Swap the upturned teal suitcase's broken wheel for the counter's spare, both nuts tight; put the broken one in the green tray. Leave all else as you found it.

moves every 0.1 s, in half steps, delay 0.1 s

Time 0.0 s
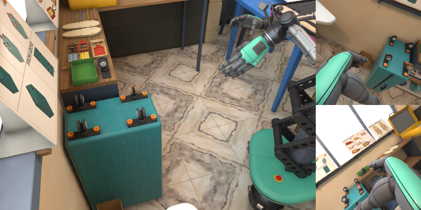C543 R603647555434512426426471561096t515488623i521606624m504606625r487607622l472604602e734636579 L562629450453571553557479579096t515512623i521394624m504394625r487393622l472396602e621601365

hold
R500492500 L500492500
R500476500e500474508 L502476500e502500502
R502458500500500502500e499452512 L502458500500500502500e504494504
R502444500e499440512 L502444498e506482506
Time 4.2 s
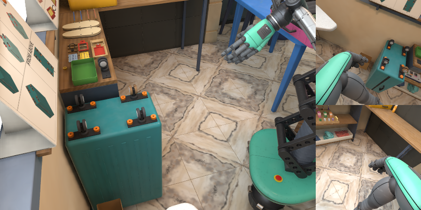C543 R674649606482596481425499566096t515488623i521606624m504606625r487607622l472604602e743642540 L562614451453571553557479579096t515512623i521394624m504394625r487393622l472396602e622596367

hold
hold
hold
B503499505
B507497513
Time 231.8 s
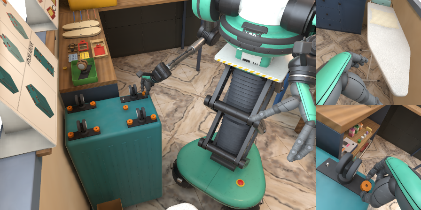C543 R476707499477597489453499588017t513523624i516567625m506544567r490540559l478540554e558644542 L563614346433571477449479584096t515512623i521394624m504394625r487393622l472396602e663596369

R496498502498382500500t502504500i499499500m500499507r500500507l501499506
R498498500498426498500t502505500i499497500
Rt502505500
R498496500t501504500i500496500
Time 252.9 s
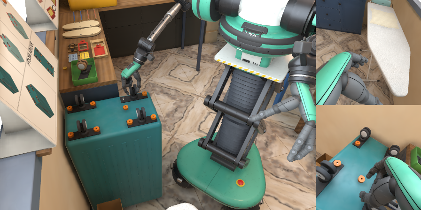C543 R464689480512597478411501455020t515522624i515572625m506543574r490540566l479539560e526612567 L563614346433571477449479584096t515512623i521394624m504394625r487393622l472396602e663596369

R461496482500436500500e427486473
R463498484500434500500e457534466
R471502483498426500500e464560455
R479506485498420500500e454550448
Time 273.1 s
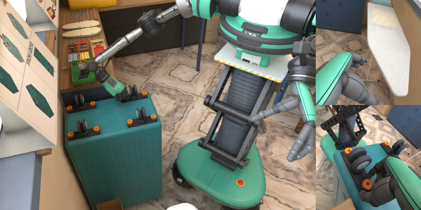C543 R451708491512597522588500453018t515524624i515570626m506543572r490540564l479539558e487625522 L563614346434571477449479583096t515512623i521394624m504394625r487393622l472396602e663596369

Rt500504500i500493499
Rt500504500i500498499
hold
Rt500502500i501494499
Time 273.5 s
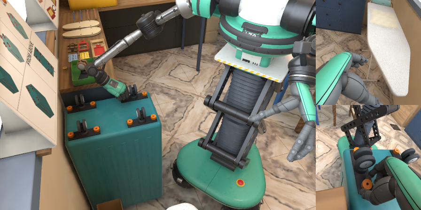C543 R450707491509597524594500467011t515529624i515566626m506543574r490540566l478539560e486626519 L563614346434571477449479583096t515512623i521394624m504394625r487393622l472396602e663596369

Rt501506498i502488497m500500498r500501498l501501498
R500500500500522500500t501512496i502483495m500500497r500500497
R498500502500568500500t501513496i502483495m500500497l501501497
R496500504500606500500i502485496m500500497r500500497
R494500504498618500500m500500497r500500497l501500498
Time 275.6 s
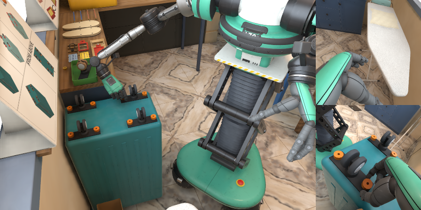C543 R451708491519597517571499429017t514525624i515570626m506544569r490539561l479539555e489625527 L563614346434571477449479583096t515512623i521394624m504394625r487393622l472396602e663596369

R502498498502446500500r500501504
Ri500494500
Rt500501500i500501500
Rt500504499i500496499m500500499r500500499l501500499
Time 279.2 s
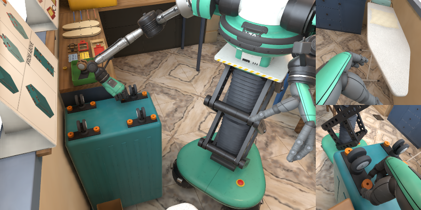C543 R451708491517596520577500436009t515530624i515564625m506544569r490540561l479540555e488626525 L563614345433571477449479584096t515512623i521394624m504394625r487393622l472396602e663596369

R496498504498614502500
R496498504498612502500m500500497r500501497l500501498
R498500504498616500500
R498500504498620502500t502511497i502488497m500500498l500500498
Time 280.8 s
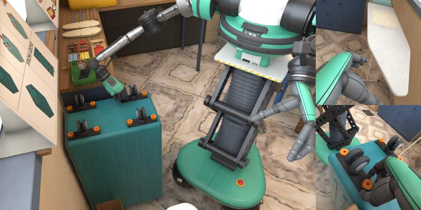C543 R451708491515597520582500442017t515524624i515570625m506544571r490541561l478540556e487625524 L563614346434571477449479583096t515512623i521394624m504394625r487393622l472396602e663596369

R502498500502476500500
Rt499500500i500495500
R500500502t500504499i500496499
Rt501509498i501493498m500500497r500500497l500500498
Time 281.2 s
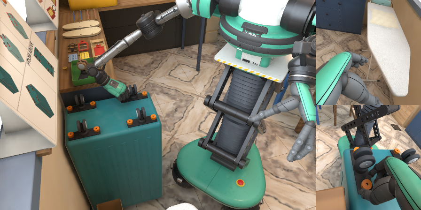C543 R451707491508597524595500468012t515528625i515566626m507544574r490540566l479539560e486625519 L563614346434571477449479583096t515512623i521394624m504394625r487393622l472396602e663596369

R498500502500520500500l501500497
R498500502500566500500t501509498i501492498m500500497r500500497
R496500504500604500500i501492498m500500497r500500497l501501497
R496500504498618500500t502510497i501490497m500500497r500500497
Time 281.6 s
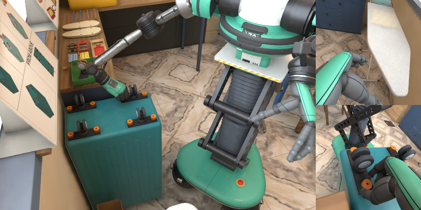C543 R451708491513597523587500451010t515529624i516565625m507544571r490540563l479539557e487626522 L563614345434571477449479583096t515512623i521394624m504394625r487393622l472396602e663596369

R496498504498618502500t502512497i501489497m500500497l500500498
R496498504498616502500t502512497i501487497m500500497r500500497l500500498
R498498504498616500500t503514496i502486496m500500497l500500498
R498500504498620500500m500500497r500501497l500501498e578472595
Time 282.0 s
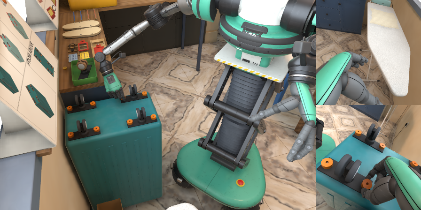C543 R451708491525596507524501403009t514530624i515565625m507544568r490540560l479540555e495623541 L563614346433571477449479584096t515512623i521394624m504394625r487393622l472396602e663596369

R500500506498620502500t502511497i502489497
R500498504498582502500t500504499i500496499m500500501r500500501
R500498502498530502500t499500500i499501500l500499501
R498500498500462500500t500498500i499501500
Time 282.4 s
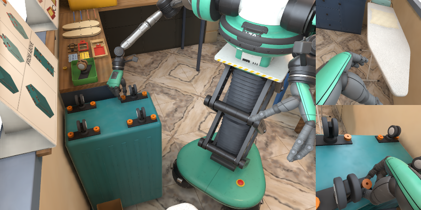C543 R451707491523596487451500413009t514530624i516565626m507544565r490541558l479541553e509618556 L563614346433571477449479584096t515512623i521394624m504394625r487393622l472396602e663596369

R498502496502410500500t501498500i500502500
R498500494500386500500t500497500i500502500
R498496496500384500500t500496500i500503500
R502496498502386500500i500504500
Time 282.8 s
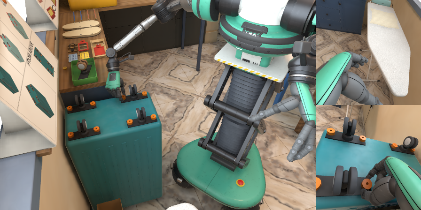C543 R451708491526597499496500400013t515527624i515567626m507544567r491540559l478539554e501621547 L563614346434571477449479583096t515512623i521394624m504394625r487393622l472396602e663596369

R504496498502384500500m500500501
R506498498502380498500i500501500m500500504r500500502l500500503
R504498496502376498500i500499500m500500505r500499503
R504498498504396498500t500505500i500494500m499500506r500500506l501500505
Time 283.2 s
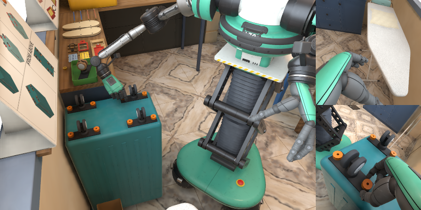C543 R451708491518597517569500428018t515524624i515571626m507544568r491540560l478539554e489625528 L563614346434571477449479583096t515512623i521394624m504394625r487393622l472396602e663596369

R502496498504440500500
R502498502502480500500i500494500
R500498502t500504500i500494500m500500501l500500501
Rt500503499i500495498
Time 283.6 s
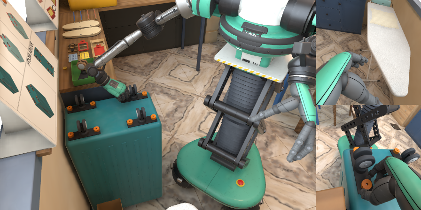C543 R451707491508597524594500467012t515528624i515566626m506544574r491540565l479539559e486626520 L563614345434571477449479583096t515512623i521394624m504394625r487393622l472396602e663596369

Rt501507498i501491497m500500498r499500499l500500499
Rt501512497i502487496m500500497r500500497l500500497
R500498500500504500500t501512497i502487496l501500497
R498498500500544500500t501513497i502486496m500500497r500500497
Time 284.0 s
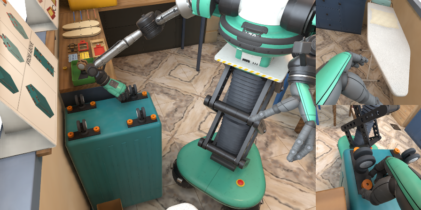C543 R451708491509597525594500467010t515529624i515565625m506544573r490540564l479539558e486626519 L563614346434571477449479583096t515512623i521394624m504394625r487393622l472396602e663596369

R496500502500590500500m500500497r500500497l501501498
R494500504498616500500t502514496i502486496m500500497l500500498e527486583
R496498504498618502500m500500497r500500497l500500498
R496498504498616502500t503513496m500500497r500500497l500500498
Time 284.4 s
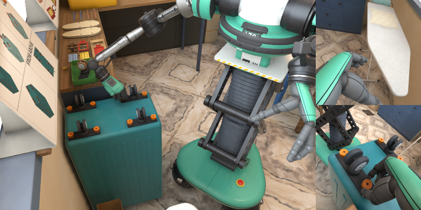C543 R451708491520596518567500426009t514530624i515564625m506544569r490540561l479540555e489625528 L563614345433571477449479584096t515512623i521394624m504394625r487393622l472396602e663596369

R496498504498614500500m500500497l500501498
R498500504498614500500
R498500506498620502500m500500497r499501498l500501498
R500498506498604502500t501507498i501492498m500500499r500501499l500500499
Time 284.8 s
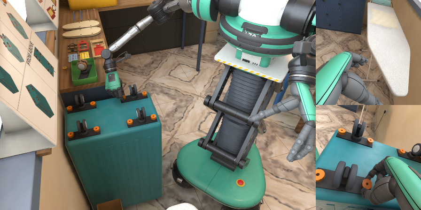C543 R451708491527596499494501400009t515530624i515564625m506544566r491540558l479540553e500620548 L563614346433571477449479584096t515512623i521394624m504394625r487393622l472396602e663596369

R500498504498558502500t500501500i500499500m500500501r500500501l500500501
R498500500498498502500t500499500i500501500e498498500
R498500498500436500500t500498500i500501500
R498500496502398500500t500498500i500502500
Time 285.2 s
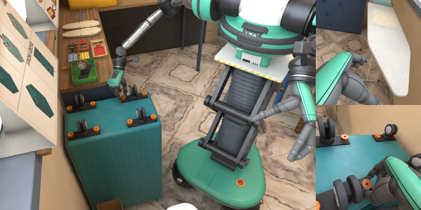C543 R451707491523597487453500412011t515529624i515566626m506544565r490540558l478541553e508617556 L563614346433571477449479583096t515512623i521394624m504394625r487393622l472396602e663596369

R498498496502386500500t499497500i500502500
R500498498500386500500t500496500i500503500
R502498498502384498500t500497500m500500502r500500502l500500501
R506498496502380498500m500501503r500500503l501498503
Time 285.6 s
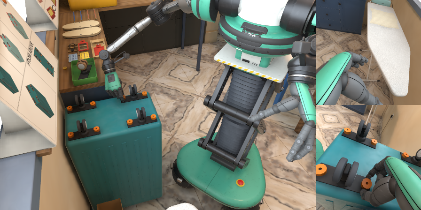C543 R450708491525597506524500403015t514526624i515569626m506544566r490540559l478541553e495622541 L563614346434571477449479583096t515512623i521394624m504394625r487393622l472396602e663596369

R506496496502374500500m500501503r500500504l501499504
R506498496502376500500t501502500i500496499m500499507r500500506l500499505
R502496498504416498500t500505500i500493499m500499506
R502498500504464498500l500500502
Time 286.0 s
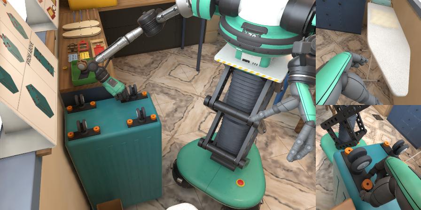C543 R451708491512597522588500453017t515524624i515569626m506544570r491540563l479539557e487625523 L563614346434571477449479583096t515512623i521394624m504394625r487393622l472396602e663596369

Rt500504500i500496500
Rt500499500i500499500
Rt501504499i501496499m500500499r500500499
R500500500500506500500t501508498i501492498m500500497r500500497l500500497
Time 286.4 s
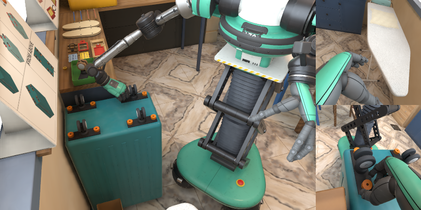C543 R451707491509597525595500467012t515528624i515565626m506544574r490540566l479539559e486626519 L563614346434571477449479584096t515512623i521394624m504394625r487393622l472396602e663596369

R498500500500546500500t501510498i501490497l501500497
R496500502498592502500t501510498i501490497m500500497r500500497
R494500504498616502500i501490497m500500497r500500497l501501498
R494498504498618500500t501512497i502488497m500500497l500500498
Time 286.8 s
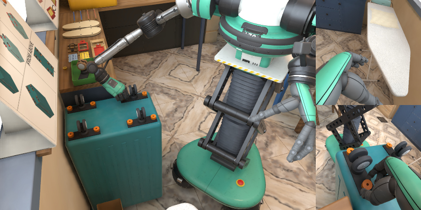C543 R451708491516596521580500441010t515529624i515564625m507544571r491540563l479539557e487625524 L563614345433571477449479584096t515512623i521394624m504394625r487393622l472396602e663596369

R494498504498614500500t501512497i502486496m500500497r500500497l500500498
R494498504498612502500m500500497r499500497l500500498
R496500504498614502500m500500497l500501498e570470597
R498500506498620502500m500500497r500501497l500501498
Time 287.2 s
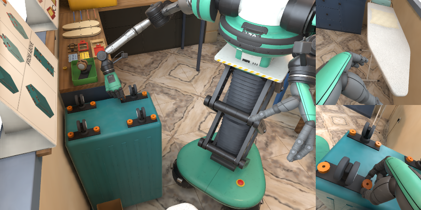C543 R451708491526596504514500401009t515530624i516564625m507544567r490540560l479540554e497622543 L563614346433571477449479584096t515512623i521394624m504394625r487393622l472396602e663596369

R498498506498602502500t500507498i501492498m500500499r500500499l500500499
R498498504498558502500t500501500i500499500m500500502r500500501l500499501
R496500502500498502500t500499500i500501500m500500502
R496502498502434500500t500498500i500501500
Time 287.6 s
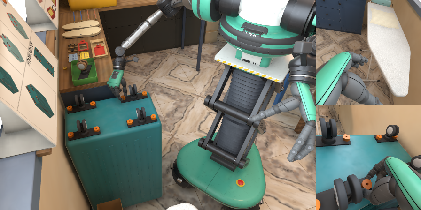C543 R451707491523596487450500413010t516530624i516565626m507544566r490540558l478540553e509617557 L563614346433571477449479583096t515512623i521394624m504394625r487393622l472396602e663596369

R498500496502394500500t500498500i500501500
R498498494500384500500t499497500i500502500
R500496496500386500500t499497500
R502496498502382500500m500500503r500500502l501500502
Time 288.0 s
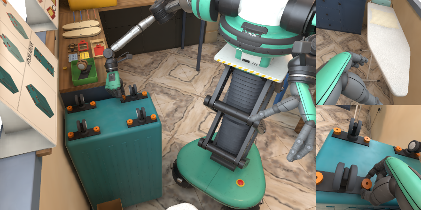C543 R451708491526597501506500400013t516527624i516567626m507544567r490540559l478539554e498621545 L563614346434571477449479584096t515512623i521394624m504394625r487393622l472396602e663596369

R506498498502378498500t500498500m500500504r500501503l501500503
R506498496502374498500i499501499m500500505r500500504l500500504
R504498496502380498500t500503500i499496499m499500505r500500505l500500504
R502496498502420500500t500505500i500494500
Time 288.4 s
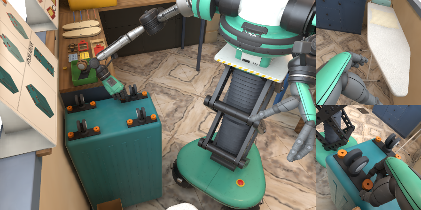C543 R451708491517597519577500436017t515524624i516569626m507544571r490541562l479539557e488625525 L563614346434571477449479583096t515512623i521394624m504394625r487393622l472396602e663596369

R502498500502466500500i500496500
R500498502t500504500i500495500m500500501
Rt500502499i500497499
Rt500506498i501493498m500500498r500500498l500500499
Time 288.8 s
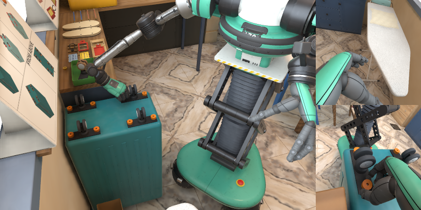C543 R451707491509597524594500467011t515528625i515565626m506543574r490540566l479539559e486626520 L563614346434571477449479583096t515512623i521394624m504394625r487393622l472396602e663596369

Rm500500497r500500497l501500497
Rt500506499m500500497
R500498500500526500500t500506499i500493499m500500497r500500497
R498498502500572500500t500507499m500500497r500500497l500500498
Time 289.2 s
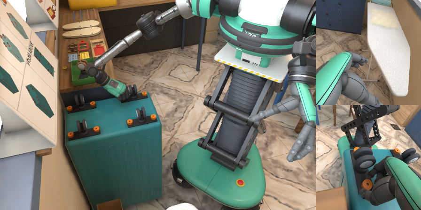C543 R451708491509597525594500466010t515529624i516564625m506543571r490540563l479539557e486626520 L563614346434571477449479583096t515512623i521394624m504394625r487393622l472396602e663596369

R496498502498608500500i501493498m500500497l500500498
R494500502498618502500t501508498i501492497m500500497r500500497l500500498
R494500504498618502500t502510498i502490497m500500497l501501498
R494498504498616502500t502511497i502488496m500500497r500501497l500501498e556472604
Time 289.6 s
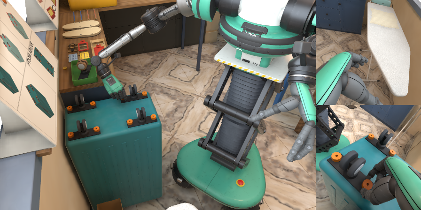C543 R451708491523596513549500413009t515529624i516564625m506544568r490540560l479539554e491625531 L563614346433571477449479584096t515512623i521394624m504394625r487393622l472396602e663596369

R496498504498618502500t501512497i502487496m500500497l500501498
R498500504498622502500i502485495m500500497l500501498
R498498506498614502500t500509497i500490497m500500499
R498496506496572502500t500503499i500498499m500500501l500500501
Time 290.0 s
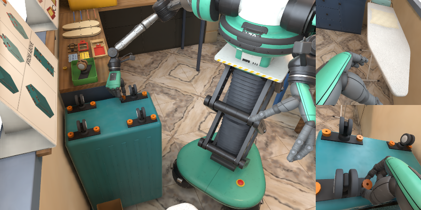C543 R451708491525596492468501405009t516530624i516564625m506544564r490541557l479541552e504620551 L563614346433571477449479584096t515512623i521394624m504394625r487393622l472396602e663596369

R496498502498516502500t500499500i500501500m500500502r500500501
R496500498500450500500t500498500i501501500e465512469
R496500496502402500500t499498500i500501500
R498498496500384500500t499498500i500502500
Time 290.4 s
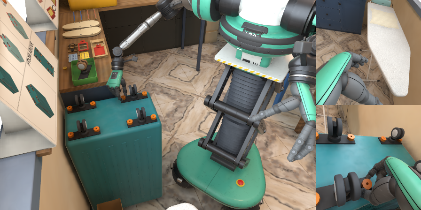C543 R451708491525597492470500405012t517528624i516566625m506544566r490541558l478541553e508619555 L563614346433571477449479583096t515512623i521394624m504394625r487393622l472396602e663596369

R500498496500384500500t500497500i500503500
R502496496502384498500t500497500i500502500m500500502r500499502l500499501
R504496498502382498500m500500503r500500502l501499502
R504496498502378498500i499500500m500500505r500500502l501499504
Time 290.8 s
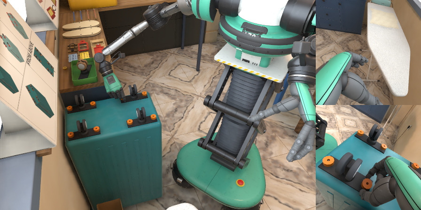C543 R451708491523597512547500412016t516525624i516569625m506544567r491540559l478540554e493623537 L563614346434571477449479583096t515512623i521394624m504394625r487393622l472396602e663596369

R506498498502374500500t499500500m500500507r499500506l500499504
R502496496502402500500t499504500i499496500l500499505
R502496500502448498500l500500503
Rt500504500i500495500r500500502
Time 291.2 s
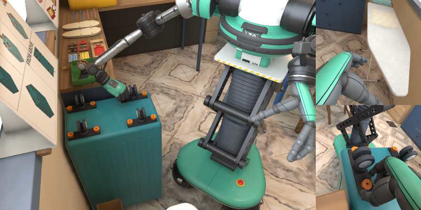C543 R451708491509597524594500465014t515527624i515568626m506543574r490540565l479539559e486626521 L563614345434571477449479583096t515512623i521394624m504394625r487393622l472396602e663596369

R500498502t500499500i500495500
R500498500502502500500i500495500
R500498500t500503499i500497499
R498498502500532500500t501508499i501493498m500500498r500500498l500500498
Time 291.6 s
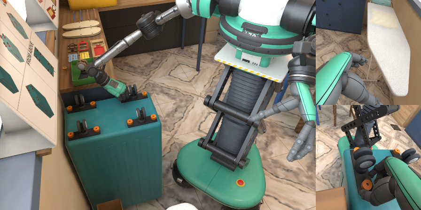C543 R451707491509596525594500467012t515526624i515564626m506544574r490540566l479539560e486626519 L563614346434571477449479584096t515512623i521394624m504394625r487393622l472396602e663596369

R496500502498578500500t501509498i501492497m500500497r500500497l501500497
R494500504498610500500
R494498504498618502500t501509498i501490497m500500497r500500497l501501497e536480595
R494498504498616502500t501510498i502488497m500500497r500500497
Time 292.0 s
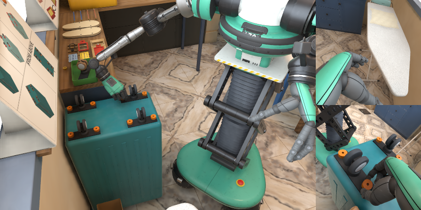C543 R451708491519596519571500430010t515529624i515564625m506544572r490540564l479539557e489626527 L563614345433571477449479584096t515512623i521394624m504394625r487393622l472396602e663596369

R494498502498614502500t501511498i502486496m500500497l500500498
R496500502498614502500t501512497i502484495m500500497r500500497l500500498
R496500504498618502500m500500497l500500498
R498498506498612502500t500509497i501490497m500500498e571468579
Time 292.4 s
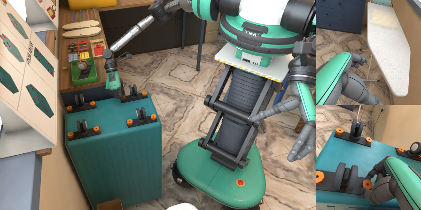C543 R451708491526596498490501401009t516529624i516563625m507544568r490540560l479540554e499620547 L563614346433571477449479584096t515512623i521394624m504394625r487393622l472396602e663596369

R496496506498572502500t500503499i501498499m500500501r500500501l500500501
R496498504498518502500t499499500i500501500m500500502
R494500498500452500500t500498500i500501500
R496500496500404500500t500498500i500501500r500500501
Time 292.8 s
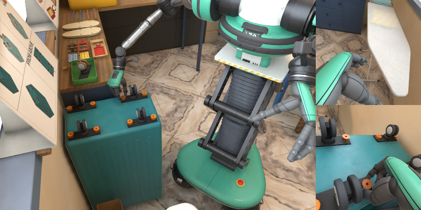C543 R451708491523597488454500411011t516529624i516566626m507544568r490540560l478540555e508616557 L563614346433571477449479583096t515512623i521394624m504394625r487393622l472396602e663596369

R498498496500384500500t499497500i500501500
R500498496500384500500t500496500i500503500
R502496498502384500500t500497500i500503500
R504496498502380500500
